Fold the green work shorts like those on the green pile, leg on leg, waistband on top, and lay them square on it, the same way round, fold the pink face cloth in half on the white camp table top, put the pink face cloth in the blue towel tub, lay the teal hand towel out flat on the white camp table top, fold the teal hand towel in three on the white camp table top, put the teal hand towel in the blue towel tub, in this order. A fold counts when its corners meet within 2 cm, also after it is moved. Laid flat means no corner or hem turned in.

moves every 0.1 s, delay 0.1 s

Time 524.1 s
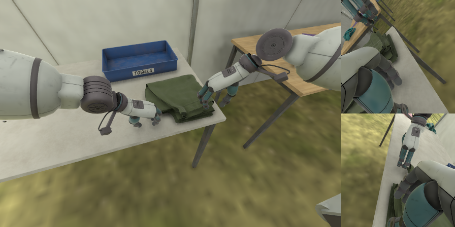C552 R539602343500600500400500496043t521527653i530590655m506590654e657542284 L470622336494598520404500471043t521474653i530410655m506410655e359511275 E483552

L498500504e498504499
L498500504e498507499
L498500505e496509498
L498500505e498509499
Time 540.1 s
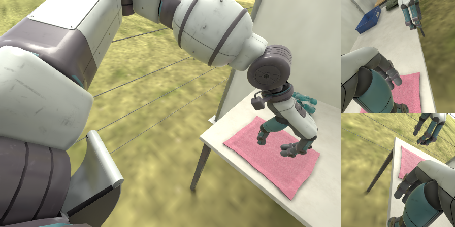C547 R615603235500600500456500590043t521527653i530590655m506590654e609544103 L575593308501600500413500549043t521474653i530410655m506410655e457504374 E549546

E384500
E368500
E368500
E383500
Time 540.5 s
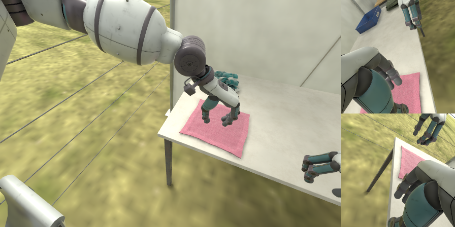C547 R600603289500600500420500560043t521527653i530590655m506590654e655544170 L530593336500600500400500503043t521474653i530410655m506410655e395504340 E522546

E413500
E449500
hold
hold
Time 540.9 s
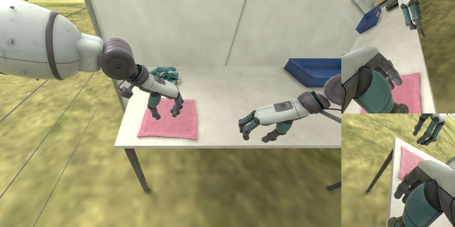C547 R572603323500600500404500527043t521527653i530590655m506590654e666544230 L490593342500600501405500468043t521474653i530410655m506410655e363504298 E501546

hold
hold
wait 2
R493500510500499500500 L497500507500501500500
R486500521 L494500515500502500500
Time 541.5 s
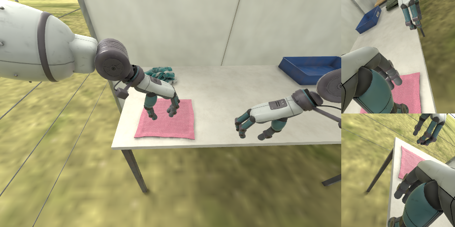C547 R570603324500600500403500526043t521527653i530590655m506590654e666544233 L488593341500600501406500466043t521474653i530410655m506410655e361504296 E500546

R481501529500498500500 L492501521500503500500
R479500532500498500500 L491503523500503500500
R477500534500498500500 L491502524500504500500e501509504
R476500535500498500500 L491502525500504500500
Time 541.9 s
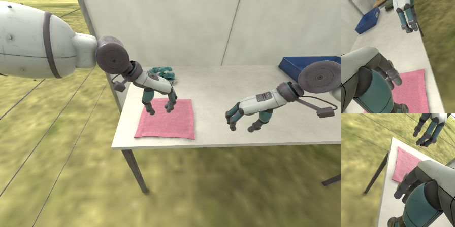C547 R563603335500600500403500523043t521527653i530590655m506590654e662552246 L485593349500600500405500470043t521474653i530410655m506410655e361508296 E500546

R476500537500497500500 L491502527500504500500
R475500539501497500500e477513544 L490503529500504500500
R473500540501497500500e475510544 L489504531500504500500
R474500540501497500500e473509543 L489505531500505500500
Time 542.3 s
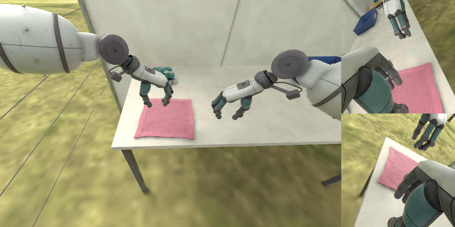C547 R552604353500600500402500519043t521527653i530590655m506590654e650560270 L481594362500600500403500477043t521474653i530410655m506410655e362515300 E500546

R474500540501497500500 L489505530500505500500
R475500539501497500500 L489505531500505500500e509510510
R475499539501497500500 L490506531501505500500e511511512
R476499538500497500500 L490508530501505501500t501499500i500501500m500501500e511514511
